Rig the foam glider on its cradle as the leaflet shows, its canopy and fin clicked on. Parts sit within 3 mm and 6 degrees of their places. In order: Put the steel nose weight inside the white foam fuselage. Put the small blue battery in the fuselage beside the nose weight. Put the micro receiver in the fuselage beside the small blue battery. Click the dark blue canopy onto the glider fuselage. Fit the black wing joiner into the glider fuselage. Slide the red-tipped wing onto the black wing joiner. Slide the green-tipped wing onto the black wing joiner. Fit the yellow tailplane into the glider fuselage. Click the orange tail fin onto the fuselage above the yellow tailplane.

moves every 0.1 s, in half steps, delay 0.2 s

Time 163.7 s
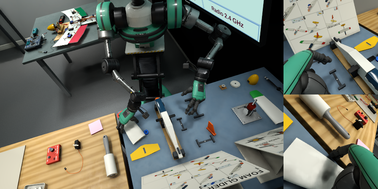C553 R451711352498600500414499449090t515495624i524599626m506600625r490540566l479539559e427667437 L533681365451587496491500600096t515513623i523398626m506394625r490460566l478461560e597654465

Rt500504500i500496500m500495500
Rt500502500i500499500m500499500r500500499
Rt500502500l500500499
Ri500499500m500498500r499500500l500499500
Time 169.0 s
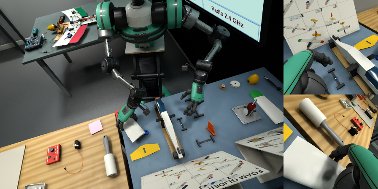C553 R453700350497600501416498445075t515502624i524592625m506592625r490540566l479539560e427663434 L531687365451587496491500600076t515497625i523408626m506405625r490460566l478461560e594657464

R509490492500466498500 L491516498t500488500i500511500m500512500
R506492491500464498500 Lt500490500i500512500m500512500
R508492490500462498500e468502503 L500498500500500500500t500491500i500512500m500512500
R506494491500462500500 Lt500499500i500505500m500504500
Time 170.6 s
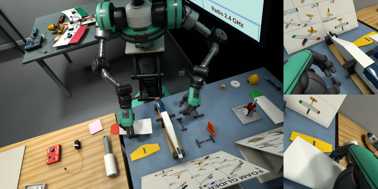C553 R459695342499600500501500400075t515502624i524592625m506592625r490540566l479539560e411663435 L528692364450587495491500600028t515475624i524432625m506432625r490460566l478461560e593660464

R514506491500486498500
R517512492500494498500
R514510497500498500500
R506504499
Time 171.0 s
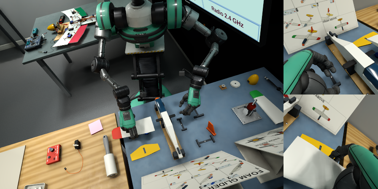C553 R462695340499600500516500401075t515502624i524592625m506592625r490540566l479539560e413662434 L528692364450587495491500600028t515475624i524432625m506432625r490460566l478461560e593660464

R502500500
hold
hold
R505502505 L489508498
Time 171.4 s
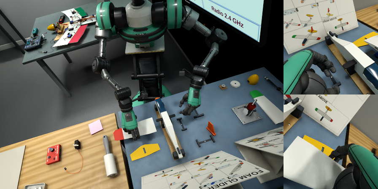C553 R463696340499600500516500401075t515502624i524592625m506592625r490540566l479539560e413662434 L528692364450587495491500600028t515475624i524432625m506432625r490460566l478461560e593660464

R510504508502498500500 L478514494502500500500
L472514494
R502500502 L474508493
L481504496
R500498502
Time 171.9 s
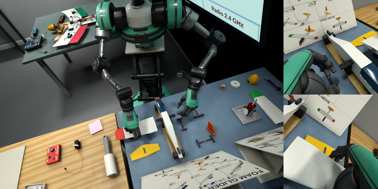C553 R465697341499600501517501401075t515502624i524592625m506592625r490540566l479539560e414662434 L524694363451587496491499600028t515475624i524432625m506432625r490460566l478461560e590663462

hold
hold
hold
R506500501498500498500
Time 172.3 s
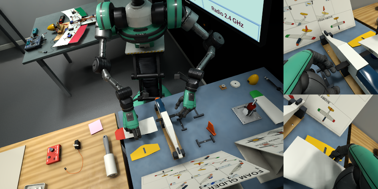C553 R465697341499600501517501401075t515502624i524592625m506592625r490540566l479539560e414662434 L523695363451587496491499600028t515475624i524432625m506432625r490460566l478461560e589663461

R513500503
R518500507498502498500
R515498505
R509500504
hold
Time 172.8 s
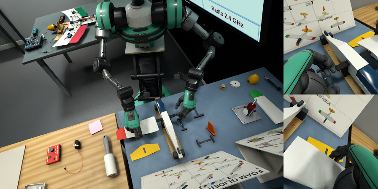C553 R467697341500600499516499401075t515502624i524592625m506592625r490540566l479539560e415663434 L523695363451587496491499600028t515475624i524432625m506432625r490460566l478461560e589663461

hold
R500498500
hold
hold
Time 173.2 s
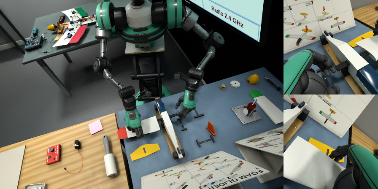C553 R468697342500600499516499401075t515502624i524592625m506592625r490540566l479539560e415663434 L523695363451587496491499600028t515475624i524432625m506432625r490460566l478461560e589663461

hold
R511500504
R520500506e505496495
R526500509
R526498507
R526498507
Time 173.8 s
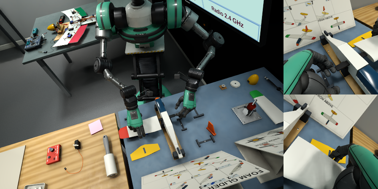C553 R471697343500600499516499401075t515502624i524592625m506592625r490540566l479539560e416663434 L523695363451587496491499600028t515475624i524432625m506432625r490460566l478461560e589663461

R522498506
R513500505
R507498503
hold
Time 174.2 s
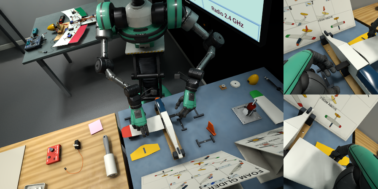C553 R475697344500600499516499401075t515502624i524592625m506592625r490540566l479539560e418663433 L523695363451587496491499600028t515475624i524432625m506432625r490460566l478461560e589663461

hold
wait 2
R502500502
R506500501
R509500502
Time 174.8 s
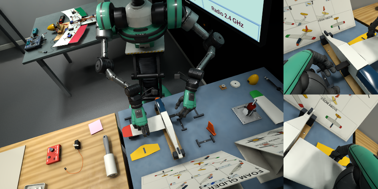C553 R476697344500600499516499401075t515502624i524592625m506592625r490540566l479539560e419663433 L523695363451587496491499600028t515475624i524432625m506432625r490460566l478461560e589663461

R507498503
hold
hold
hold
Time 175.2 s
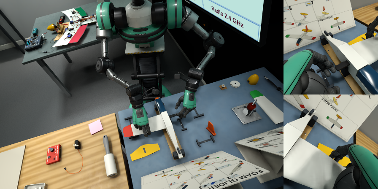C553 R477697344500600499516499401075t515502624i524592625m506592625r490540566l479539560e419663433 L523695363451587496491499600028t515475624i524432625m506432625r490460566l478461560e589663461

Rt500494500i500505500m500505500
Rt500491500i500510500m500508500
hold
Ri500503500m500504500
Ri500499500
hold
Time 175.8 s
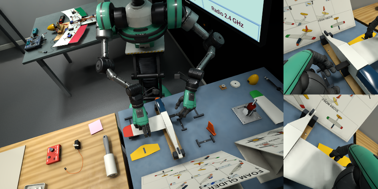C553 R477697344500600499516499401093t515493624i524602625m506600625r490540566l479539560e419663433 L523695363451587496491499600028t515475624i524432625m506432625r490460566l478461560e589663461

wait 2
R500490500 L507496503
R500474500 L520490506
R500454500 L526476509
R500442502 L522458508
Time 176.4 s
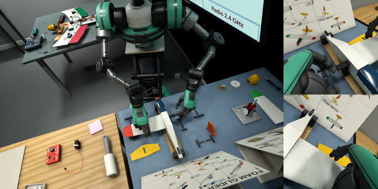C553 R477695344500600499516499401092t515493624i524600626m506600625r490540566l479539560e419662433 L524694363451587496491499600028t515475624i524432625m506432625r490460566l478461560e590662462

R500440502500498500500 L513448503
R500448500 L504452501
R498466500 L502468500
L500486502
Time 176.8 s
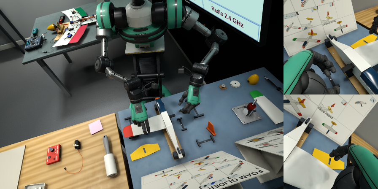C553 R477684344500600499517499401092t515493624i524600625m506600625r490540566l479539560e419659431 L527685364451587496491500600028t515475624i524432625m506432625r490460566l478461560e593659462

hold
R500500500
hold
R498498500 L496498501
R480488504 L480492510
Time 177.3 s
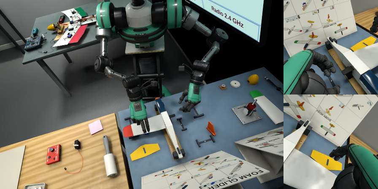C553 R477682344500600499517499401092t515493624i524600625m506600625r490540566l479539560e419658430 L527684364451587496491499600028t515475624i524432625m506432625r490460566l478461560e593658462

R457476507500500502500 L457486521502502502500
R429464513501498504500 L432480537507502505500
R412460518502496508500 L411476545509504506500
R397462523502494510500 L401476553512504510500
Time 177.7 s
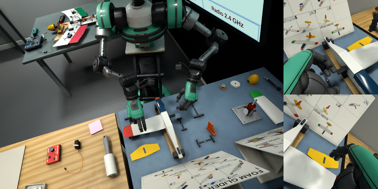C553 R470678346499600499517499402092t515493624i524600625m506600625r490540566l479539560e414658431 L520681368449586498492497600028t515475624i524432625m506432625r490460566l478461560e592659461

R389468525502494512500e422490518 L396480560515506511500
R383478528503494514500 L397484566515506513500
R381486529503492516500 L398490568517508513500
R382494531504492518500 L400498572519508514500
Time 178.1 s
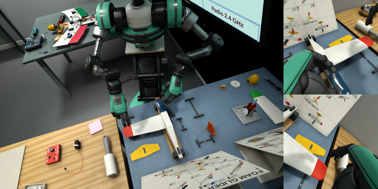C553 R448671351491600500521502402092t515493624i524600625m506600625r490540566l479539560e399657435 L500677380443582508496488599028t515475624i524432625m506432625r490460566l478461560e585664456

R384494530504492518500 L403504575520508516500
R384496532504492518500 L406510579520508516500
R382496532504490518500 L408516580520508516500
R382494531501490516500 L411520584520508516500
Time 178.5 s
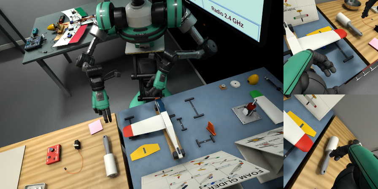C553 R424670357479598501526507404092t515493624i524600625m506600625r490540566l479539560e384656443 L480677396436574521503475597028t515475624i524432625m506432625r490460566l478461560e576671453

R382494531501492516500 L415526585520508516500
R384496532501492516500 L418528586519508514500
R384494532501492516500 L418530586519506514500
R382494531501494514500 L416528587517506513500
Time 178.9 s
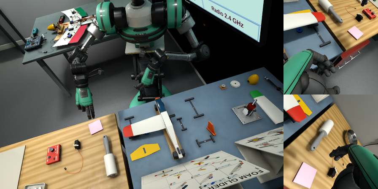C553 R400669364468595501531511406092t515493624i524600625m506600625r490540566l479539560e371653454 L462682413430563534511462592028t515475624i524432625m506432625r490460566l478461560e568679456

R384494530501494514500e448464564 L416528587515506513500
R390496531500494512500 L421528582512504510500
R400496529500496508500 L429526574510504508500e458524523
R421496522501498506500 L445520560507502505500
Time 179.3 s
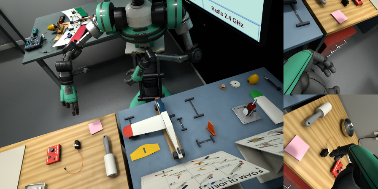C553 R376668370459591499535515407092t515493624i524600625m506600625r490540566l479539560e361646467 L445687431427552543518454587028t515475624i524432625m506432625r490460566l478461560e558686462

R442496514 L460514543
R469498506 L478506523
R488500502
hold
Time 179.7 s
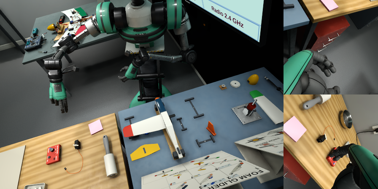C553 R364667374457590499535516408092t515493624i524600625m506600625r490540566l479539560e357642474 L436690441426550545520452585028t515475624i524432625m506432625r490460566l478461560e552689465

R502498500498500500500 L502498500
hold
hold
hold
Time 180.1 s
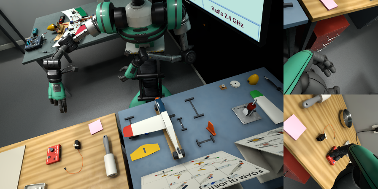C553 R364667374457590499535516408092t515493624i524600625m506600625r490540566l479539560e357642474 L436690441426550545520451585028t515475624i524432625m506432625r490460566l478461560e552689465

Rt505503501i500503499m500501500
Rt531520501i501511496m500509499r500499505l500500501
Rt555549489i502530484m499524496r499507531l500500514
Rt552574469i503537476m499538488r494547553l492521540
Rt518584454i502527480m498540479r494592533l483564536
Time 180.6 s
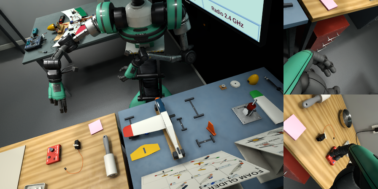C553 R364667374457590499535516408088t535504626i524608623m506606625r490539570l479539561e357642474 L436690441426550545520452585028t515475624i524432625m506432625r490460566l478461560e552689465

Rt489563461m499522486r494591501l478580509
Rt480534479i500503496m499511491l488559486
Rt491510494i499498501m500503498r499516489l497519489
Rt496502501i498483511m500492506r500499500l501505495
